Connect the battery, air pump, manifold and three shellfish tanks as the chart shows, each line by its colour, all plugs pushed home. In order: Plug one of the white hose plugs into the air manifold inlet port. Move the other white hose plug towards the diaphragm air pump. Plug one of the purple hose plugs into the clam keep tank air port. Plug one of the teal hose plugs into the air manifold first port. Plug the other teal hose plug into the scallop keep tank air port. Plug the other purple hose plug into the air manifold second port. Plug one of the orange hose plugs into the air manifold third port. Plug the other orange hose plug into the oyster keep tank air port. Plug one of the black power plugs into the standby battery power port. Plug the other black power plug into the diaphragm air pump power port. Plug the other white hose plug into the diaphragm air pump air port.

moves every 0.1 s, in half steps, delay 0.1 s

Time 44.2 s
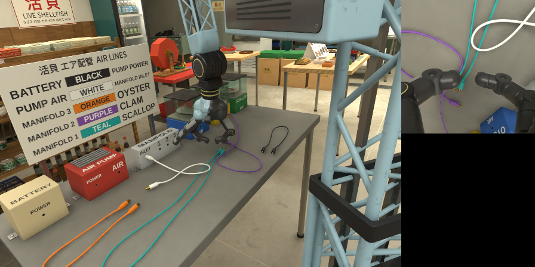C524 R499605458497599511402495521019t500478658i530625657m500520660r470622659e490421465

R470522408496524506500
R477518430498518504500
R485514455498512504500
R491506479
R500502496
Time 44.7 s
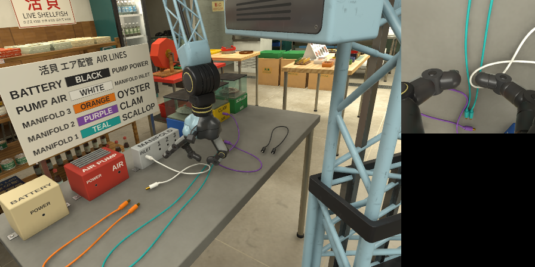C524 R492610437495599510409492541019t500478658i530625657m500520660r470622659e483430460

R500500500500500500500
R500500500
hold
R498508498
R493528487
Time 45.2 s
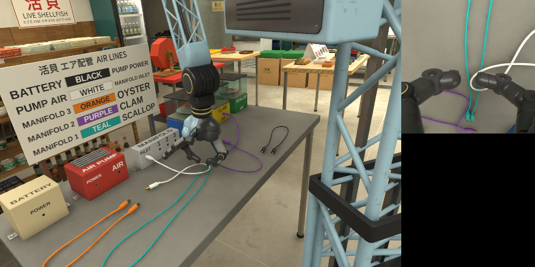C524 R492610436495599510409491542019t500478658i530625657m500520660r470622659e482431460

R487550479498500502500
R486566477
R489568481
R495558490
R498540496
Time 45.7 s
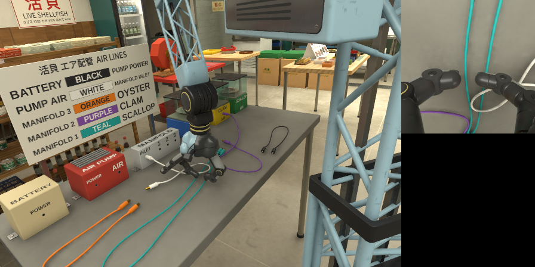C524 R489624432495599509409491542019t500478658i530625657m500520660r470622659e478445460

R500520500
hold
Rt500501501m500497500r500503497
Rt500503501m500495500
Rm500495500
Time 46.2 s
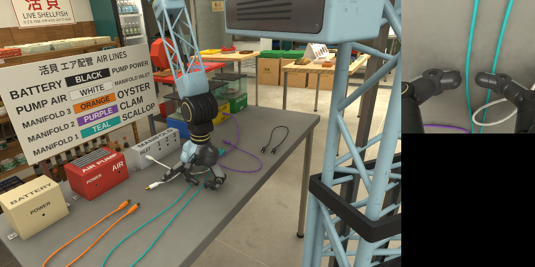C524 R489629431495599509409491542017t500479657i530625657m500519660r470622659e477450460

Rt500503501m500495500r500503497
Rt500503501m500495500
Rm500495500
Rt500503501m500495500
Rt500503501m500495500
